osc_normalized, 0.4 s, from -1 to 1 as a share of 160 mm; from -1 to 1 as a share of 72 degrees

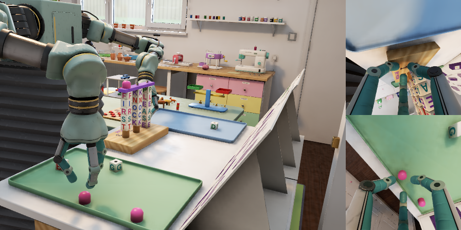R 419 -517 67, 0 0 -100, 97 24 0, 38, tips 0 -27 146, 23 13 146, -23 13 146. L 397 4 53, 11 -61 -79, 98 18 0, 22, tips 0 19 147, 16 -9 147, -16 -9 147. Base. Camera 701 -1089 395, -16 95 -28, 98 18 5

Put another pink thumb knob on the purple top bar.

[-0.015, -0.005, -0.177, -0.006, -0.002, -0.007, 0.63, 0.000, 0.040, -0.014, -0.050, -0.019, -0.016, 0.046, -0.028, -0.019, 0.000, 0.000, 0.000, 0.000, 0.000, 0.000, 0.67, 0.000, 0.000, 0.000, 0.000, 0.000, 0.000, 0.000, 0.000, 0.000, 0.000, 0.000, 0.000]
